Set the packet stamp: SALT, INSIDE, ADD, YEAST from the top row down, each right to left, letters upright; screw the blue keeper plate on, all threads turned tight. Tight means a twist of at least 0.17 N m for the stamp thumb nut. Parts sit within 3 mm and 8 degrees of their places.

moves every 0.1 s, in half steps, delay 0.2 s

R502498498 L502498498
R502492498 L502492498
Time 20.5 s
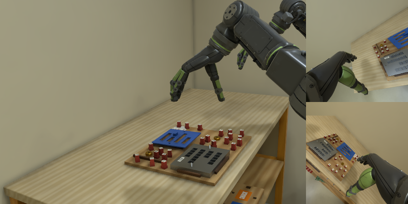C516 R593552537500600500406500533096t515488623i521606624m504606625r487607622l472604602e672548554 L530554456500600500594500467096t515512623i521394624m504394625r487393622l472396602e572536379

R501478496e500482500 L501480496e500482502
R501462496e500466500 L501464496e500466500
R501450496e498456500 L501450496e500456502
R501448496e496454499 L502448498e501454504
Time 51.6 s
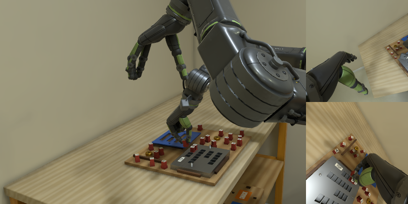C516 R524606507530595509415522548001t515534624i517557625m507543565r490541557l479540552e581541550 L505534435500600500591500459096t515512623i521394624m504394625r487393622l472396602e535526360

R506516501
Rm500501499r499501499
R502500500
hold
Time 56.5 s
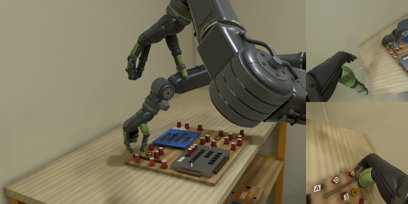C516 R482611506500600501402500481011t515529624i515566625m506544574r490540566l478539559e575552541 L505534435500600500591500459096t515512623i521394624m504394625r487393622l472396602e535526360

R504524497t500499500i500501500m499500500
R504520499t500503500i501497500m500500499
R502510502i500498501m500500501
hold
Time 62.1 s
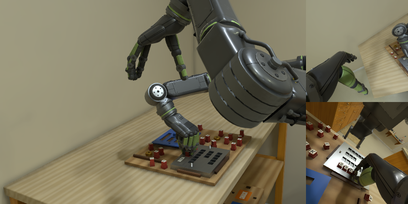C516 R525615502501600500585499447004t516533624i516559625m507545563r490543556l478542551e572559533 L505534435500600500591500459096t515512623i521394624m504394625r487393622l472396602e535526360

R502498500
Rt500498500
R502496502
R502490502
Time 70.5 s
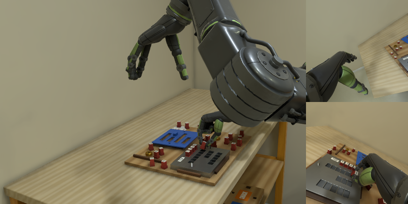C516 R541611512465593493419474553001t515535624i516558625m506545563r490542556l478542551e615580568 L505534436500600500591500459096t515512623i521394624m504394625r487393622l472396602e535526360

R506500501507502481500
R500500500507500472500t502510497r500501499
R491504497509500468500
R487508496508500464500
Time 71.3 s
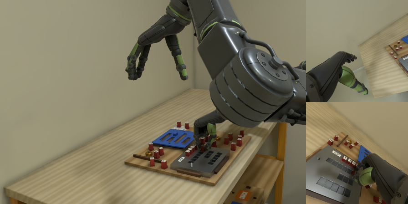C516 R539614511496600503416495554001t516535624i516559625m506545563r490543556l478542550e600576562 L504534435500600500591500459096t515512623i521394624m504394625r487393622l472396602e535526360

Rt500498500i500502500
hold
Rt500499500i500501500m500500502r500499502l500499501
R502496500t500498500m500499505r500498506l500499503
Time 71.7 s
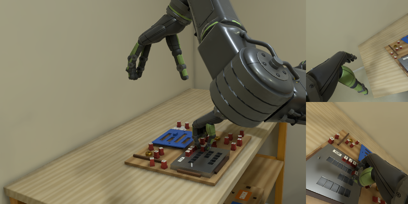C516 R540614511497600504416495554005t516533624i516561625m506545563r490543556l478542550e600576562 L505534435500600500591500459096t515512623i521394624m504394625r487393622l472396602e535526360

R504494499m500500504
R504488501i499501500m500501503
R503480504m500501503r500499503l500500502
R498468514500498500500m500501503r500499503l501498503e502476512
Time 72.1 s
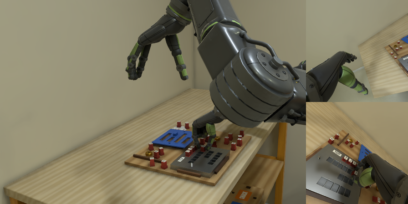C516 R540614511497600504416495554007t515531624i516562625m506544567r490541561l478541553e600576562 L505534435500600500591500459096t515512623i521394624m504394625r487393622l472396602e535526360

R495460531500496500500t500497501i500502500m500500502r500499503l501498504
R489470563498494498500i500502500m500500502r500500502
R483486592498492498500m500500502r500500502
R479496613500490500500l500500502
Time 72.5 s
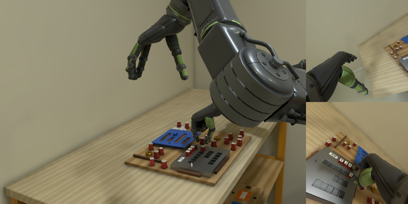C516 R539608514497600504415495553009t515531624i515563625m507545570r490540564l479539556e601572564 L505534435500600500591500459096t515512623i521394624m504394625r487393622l472396602e535526360

R478498621500488500500m500500502
R477500624498488498500e565472533
R474498622498488498500
R475498624500488500500m500499501
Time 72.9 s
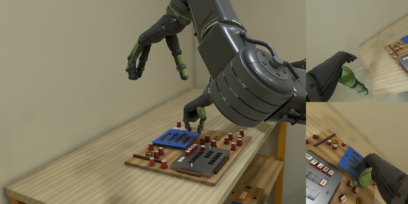C516 R534606537498600503411497546012t515528625i515565625m507545572r490540566l479538559e616567574 L505534436500600500591500459096t515512623i521394624m504394625r487393622l472396602e535526360

R476498622500488500500
R477498616500490500500
R478500607500490500500m500499501
R485510580500492500500
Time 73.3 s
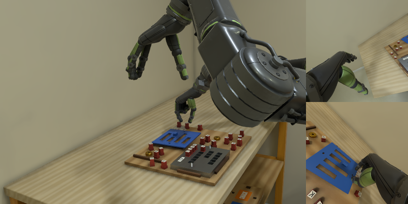C516 R528606568500600501407499537011t515528625i515565625m507544574r490540566l479539559e625562578 L505534436500600500591500459096t515512623i521394624m504394625r487393622l472396602e535526360

R490518550
R496518523502498502500
R501514506
R502506500500500500500
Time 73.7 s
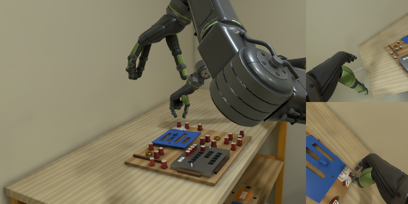C516 R525609583500600500406500533011t515528625i515565625m507543574r490540566l479539559e624563577 L505534436500600500591500459096t515512623i521394624m504394625r487393622l472396602e535526360

hold
hold
hold
hold
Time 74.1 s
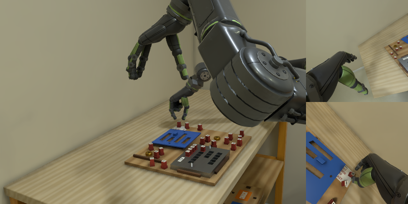C516 R525611584500600501405499532011t515528625i515565625m507543574r490540566l479539559e624564577 L505534436500600500591500459096t515512623i521394624m504394625r487393622l472396602e535526360

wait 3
R502508498500506500500
R502518498502510500500
R502522498
R502522498500502500500t500506500i500495500
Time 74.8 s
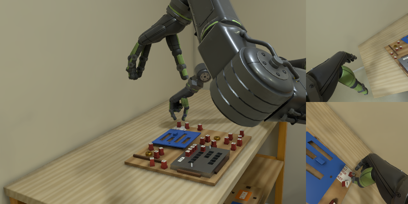C516 R525612584500600501406499535011t515528625i515565625m507543574r490540566l479539559e624564577 L505534436500600500591500459096t515512623i521394624m504394625r487393622l472396602e535526360

hold
R502502500t499506500i500495500
Rt500505500i501495500
Rt500504499i501496499
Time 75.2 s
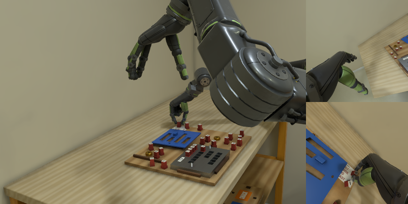C516 R525616584500600501407499537004t515533625i515561625m507543574r490540566l479539559e624566576 L505534436500600500591500459096t515512623i521394624m504394625r487393622l472396602e535526360

Rt501508497i501492497m500500498r500501498l500501499
Rt501512496i502489496m500500497r500500497l501501497
hold
R502496498m500500497r500500497
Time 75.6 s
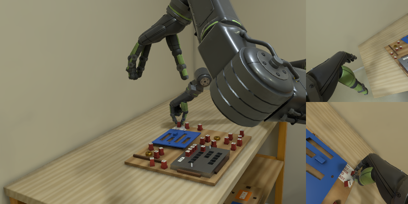C516 R525616584500600501407499537001t515535624i516559625m507543574r490540565l478539558e624566576 L505534436500600500591500459096t515512623i521394624m504394625r487393622l472396602e535526360

R502490498m500500497r500500497l500500498
R502480498m500500497l500500498e498486502
R501462496m500500497r500500497l500500498
R504446487500500502500m500500497l500501498
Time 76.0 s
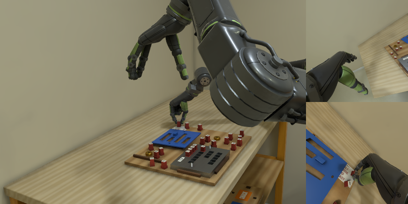C516 R525615584500600501407499537000t515536624i517559625m507543570r490540561l479540555e624566576 L505534436500600500591500459096t515512623i521394624m504394625r487393622l472396602e535526360

R510450462497502505500
R517464436495506509500m500500497r500501498l500501498
R522480407496506513500
R525492386495506515500
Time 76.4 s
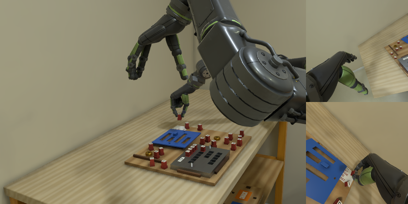C516 R526606578497600500408498538001t515536624i517559625m507544567r490540559l479540553e625562578 L505534436500600500591500459096t515512623i521394624m504394625r487393622l472396602e535526360

R527498376493508515500t502510496m500501498r499501498l500501499
R527498376493508515500e493518495
R528500371495508515500
R529498373495508515500
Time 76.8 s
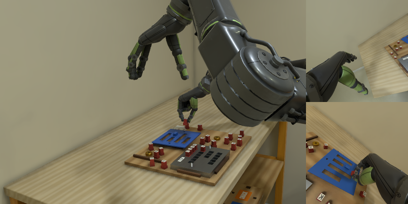C516 R530604553485599497411488543001t515536624i517559625m507544564r490541557l478541552e629565578 L505534436500600500591500459096t515512623i521394624m504394625r487393622l472396602e535526360

R527498376493508515500r500502499
R528500378495506517500
R526502390496506515500e440544460
R521506409496506511500e446538459
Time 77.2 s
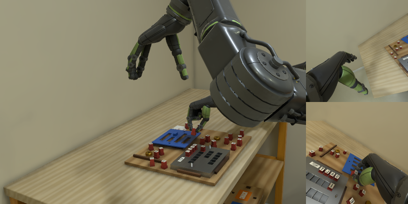C516 R536604522471596494416478549001t516536624i517559625m507545563r490543556l478542551e619575572 L505534436500600500591500459096t515512623i521394624m504394625r487393622l472396602e535526360

R514518441497504507500
R507530470499502504500
R505528491
R504518499
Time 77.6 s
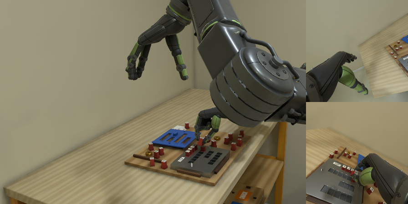C516 R539607508465594493419474553001t516536624i517559625m507545563r490543556l478542551e611581566 L504534435500600500591500459096t515512623i521394624m504394625r487393622l472396602e535526360

hold
hold
hold
R502498500
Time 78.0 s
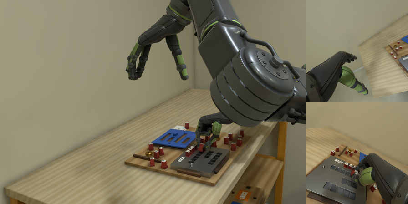C516 R539611508465593493419473553001t516536624i517559625m507545563r490543556l478542551e612584565 L505534435500600500591500459096t515512623i521394624m504394625r487393622l472396602e535526360

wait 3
R504498499501506504500
R504500497501512508500
R502506498503510506500
R500510498502504500500
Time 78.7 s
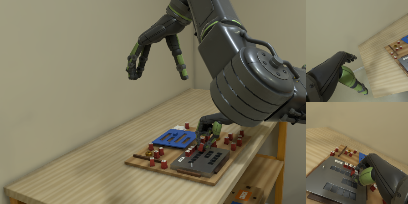C516 R539611507462592495422471556001t516536624i517559625m507545563r490543556l478542551e611586563 L505534436500600500591500459096t515512623i521394624m504394625r487393622l472396602e535526360

R504506499502500489500
R509500503505500481500
R500500502507500472500e462480490
R493504497508500466500
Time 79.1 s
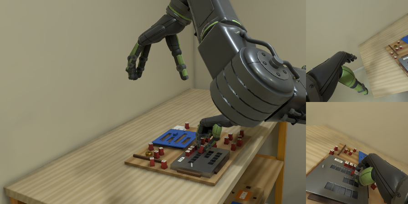C516 R539612507466594497422474557001t516536624i517559625m507545563r490543556l478542551e610586562 L505534435500600500591500459096t515512623i521394624m504394625r487393622l472396602e535526360

R489506496510500464500t502509498i501489496
R489508496509498468500t502507498i501492497
R493504497505500481500t500502499i500497499
R500500500501500494500t500499499i500501500
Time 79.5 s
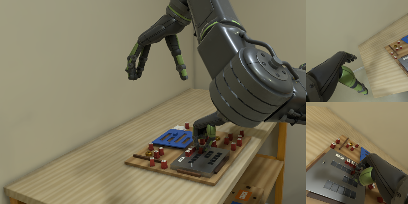C516 R538614507490599504418490556001t516536624i516559625m507545563r490543556l478542551e600583558 L504534435500600500591500459096t515512623i521394624m504394625r487393622l472396602e535526360

Rt500498499i500503500
Rt500498500
hold
hold
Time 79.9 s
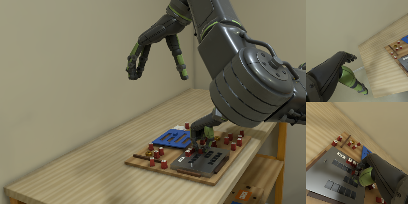C516 R537615507496600505417494555004t516534623i516561625m507545563r490543556l478542551e597582556 L505534435500600500591500459096t515512623i521394624m504394625r487393622l472396602e535526360

R502496500t500499500m500499504r500498504l501498502
R502494500t500499500i499501500m500500506l501498503
R502486500t500498500r500498507l500498506
R502476502500498500500t500498501m500500503r500500504l500500504
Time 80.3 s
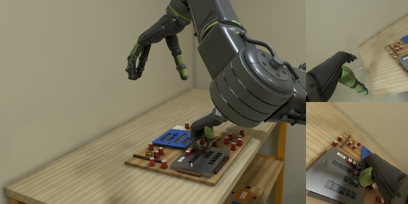C516 R537614507496600505417494555006t516532624i516562625m507544565r490542557l478541552e597582556 L505534435500600500591500459096t515512623i521394624m504394625r487393622l472396602e535526360

R491468506500490500500m499500502r500500504l500500502
R477468510500476498500t500497500i500502500m499500502l500500502
R454480514497456496500t500498500r500500502
R432492520497436496500m500500502r500500502e522466535
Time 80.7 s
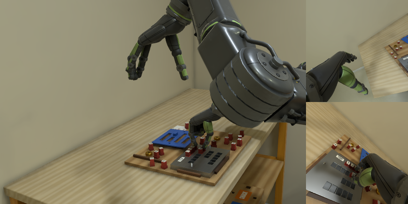C516 R535608508496600505412494548009t515530624i516563625m506544570r490541563l478540557e597578558 L505534435500600500591500459096t515512623i521394624m504394625r487393622l472396602e535526360

R421498526497424496500m500500502l501500501
R417498526498420498500m500500502r500499501l501500501
R417498525498422498500i499500500m500500502r500499501
R423498523498428500500l500500501e472472489
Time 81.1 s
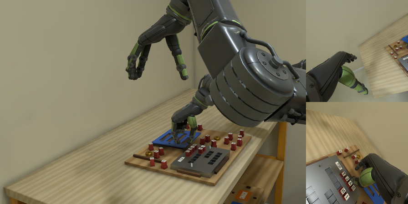C516 R520608512499600502400499503011t515528624i516565625m506544572r490541565l478539558e600573563 L505534436500600500591500459096t515512623i521394624m504394625r487393622l472396602e535526360

R438502519498442500500e466476481
R458508513500460500500m500500501
R479512506500478502500
R494512503500492502500
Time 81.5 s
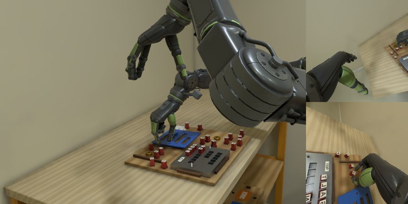C516 R505608516500600501410500457011t515528624i515565625m506544573r490540566l478539559e595567561 L504534435500600500591500459096t515512623i521394624m504394625r487393622l472396602e535526360

R502508502
hold
R504500499
hold
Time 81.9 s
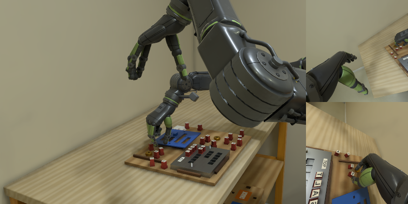C516 R503611517499600501413500451011t515528624i515565625m506544574r490540566l478539560e592568559 L505534435500600500591500459096t515512623i521394624m504394625r487393622l472396602e536526360

hold
R502498502
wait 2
R504508499
R504518499t500505499i501496499m500500499r500500499l501500499
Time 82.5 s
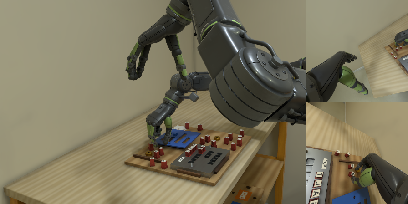C516 R503611517499600501413500451011t515528624i515565625m506544574r490540566l478539560e592568559 L505534435500600500591500459096t515512623i521394624m504394625r487393622l472396602e536526360

R502522500t500501500i501500500m500500501r500501500l501500500
R502518500t500504499i500496499m500500499r500500499l500500499
R502512500t500502501i500498501m500500501r500500501l500500501
Rt500503501
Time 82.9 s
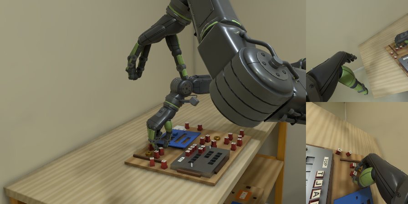C516 R503615517500600501413500451008t515530624i516564625m506544574r490540566l479539559e593570558 L505534435500600500591500459096t515512623i521394624m504394625r487393622l472396602e535526360

Ri500498501
Rt499505500i500495500
Rt500504499i500496499r500500499
Rt500509497i501492497m500500498r500500498l500500498
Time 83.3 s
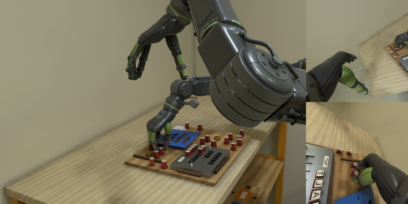C516 R503616516499600501413500451003t515534625i516561626m506544575r490540566l479539560e593571558 L505534435500600500591500459096t515512623i521394624m504394625r487393622l472396602e535526360

Rt501512496i502488496m500500497r500500497
R502496502r500500497l501500497
R502490502m500500497r500500497
R504480501m500500497r500500497l501501497
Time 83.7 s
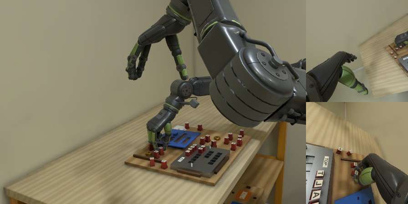C516 R503616516499600501413500451001t515535624i516559625m506544572r490540564l479539558e593571558 L505534435500600500591500459096t515512623i521394624m504394625r487393622l472396602e535526360

R506460499498502500500t502511496m500500497r500500497
R512446498496508503500m500500497r500500497l500500498
R529454491492524503500m500500497r500500497l500500498
R550472483487542504500
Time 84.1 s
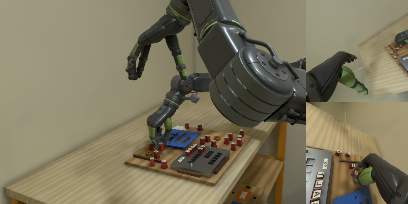C516 R504609516499600500412499453001t515535624i516558625m506544569r490540560l479540555e594568560 L504534435500600500591500459096t515512623i521394624m504394625r487393622l472396602e536526360

R567486478483558509500m500500497r500501497l500501498e553536527
R579496476480568514500e558554518
R586500471481574518500e552560507
R588498469483576519500t501511497m500500497r499501499l500501498e533560490
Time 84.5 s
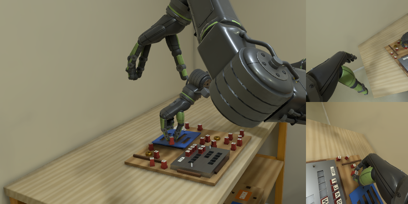C516 R517605511489599490401489493001t515535624i516558625m507544566r490541557l479541552e605574565 L505534435500600500591500459096t515512623i521394624m504394625r487393622l472396602e536526360

R580500470485570521500e512558476
R566502472489558520500
R545512480494540513500m500501499r500502499
R525526490497522505500
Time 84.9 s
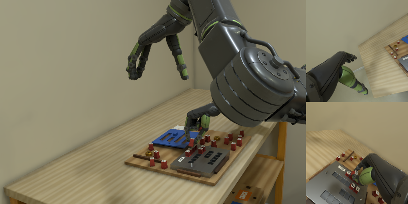C516 R532605505470595490411477539001t515535624i516558625m507544563r490541556l478542551e610584563 L505534435500600500591500459096t515512623i521394624m504394625r487393622l472396602e535526360

R511528496500510500500
R506520499
R502510500
hold
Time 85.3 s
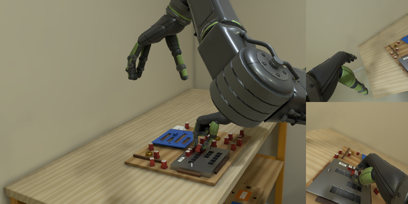C516 R536610503465593493419474553001t515535624i516558625m507545562r490543556l478542551e610592558 L505534435500600500591500459096t515512623i521394624m504394625r487393622l472396602e535526360

hold
hold
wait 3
R502504500500504502500
R502508498500506502500
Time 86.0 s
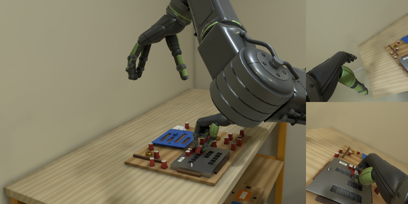C516 R536611503465593493419474553001t515535624i516558625m507545562r490543556l478542551e610592558 L505534435500600500591500459096t515512623i521394624m504394625r487393622l472396602e535526360

R506506497503504491500
R506500501505502481500
R500500500505500473500
R493504497506500466500
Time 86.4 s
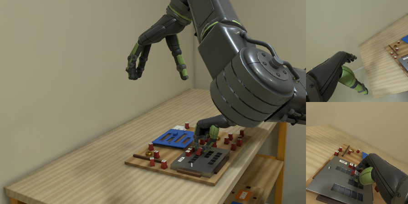C516 R536612503469595495420476555001t515536624i516559625m507545562r490543556l478542551e609593556 L505534435500600500591500459096t515512623i521394624m504394625r487393622l472396602e535526360

R489508496508500464500
R489510496509500468500t501508498i501491497e453480474
R495504497505500481500t500503499i500497499
R500498500t500499500i500501500
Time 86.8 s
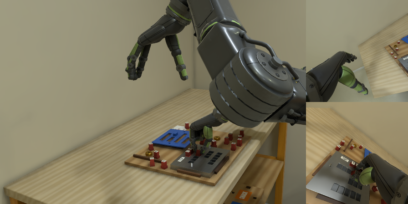C516 R535614503493600501416494554001t515536624i516559626m507545562r490543556l478542551e600590552 L504534435500600500591500459096t515512623i521394624m504394625r487393622l472396602e535526360

Rt500497500i500503500
R502498502500500500500t500496500i500504500
hold
Rm500500501r500499501l500500501
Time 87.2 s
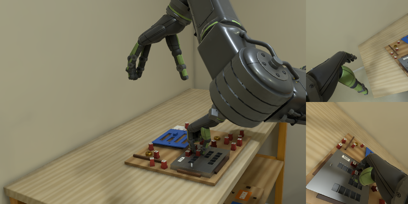C516 R535614503499600502416498554005t515533624i516562626m507545562r490543556l478542551e596588550 L505534435500600500591500459096t515512623i521394624m504394625r487393622l472396602e535526360

hold
hold
hold
R504494501i499501500
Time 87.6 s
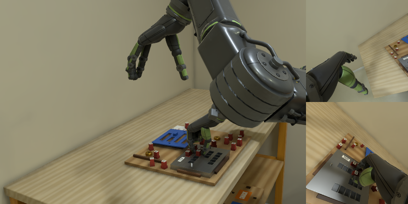C516 R534614503499600502416498554008t515531624i516563626m507545563r490542557l478542551e596588550 L505534435500600500591500459096t515512623i521394624m504394625r487393622l472396602e535526360

R504488501
R503480504m500500502r500499502l500500501
R502466514500496500500t500499500i500499500m500497504l501498505
R502458532500490500500t500497500i500501500m500499504r500499506l500499503
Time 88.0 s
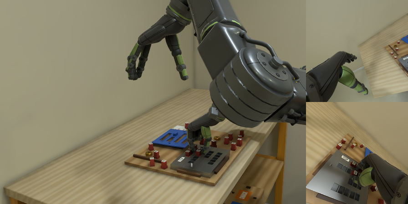C516 R535612503499600502416498554009t515531624i515564626m507545564r490542557l478542552e595588550 L505534435500600500591500459096t515512623i521394624m504394625r487393622l472396602e535526360

R499470565500480500500m500499507r500499504l501497504
R499488598500470500500l501499503
R500496618498466500500m499500505r500500502l501499503e595466581
R499498626498462500500r500500502e602460574
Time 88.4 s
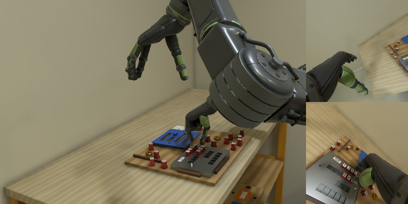C516 R534607513499600502410498544011t515529624i515565626m507543569r490541562l478539556e599584556 L504534435500600500591500459096t515512623i521394624m504394625r487393622l472396602e535526360

R498498628500460500500m500500502r500500502l500500502
R498498628500462500500m500500502r500500502
R498498628500462500500r500500502
R497498626500460500500
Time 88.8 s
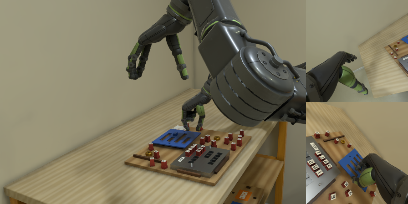C516 R534606544499600501401499514011t515528624i515566626m506543573r490540564l479539559e625574574 L505534436500600500591500459096t515512623i521394624m504394625r487393622l472396602e535526360

R497498622500462500500
R497502610500466500500
R498510584500472502500
R499518553500482502500
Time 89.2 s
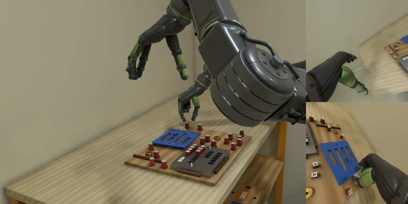C516 R533606568500600501401500489011t515528624i515566626m506543574r490540566l479539559e631570577 L505534436500600500591500459096t515512623i521394624m504394625r487393622l472396602e535526360

R502518526502490500500
R503514508
hold
R502502498
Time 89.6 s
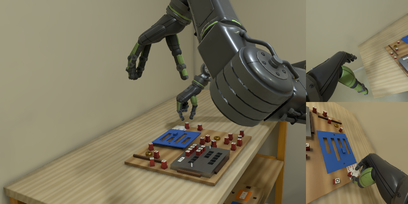C516 R533610579499600501403500477011t515528624i515566626m506543574r490540566l479539559e630570576 L505534436500600500591500459096t515512623i521394624m504394625r487393622l472396602e535526360

hold
hold
hold
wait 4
R502496498
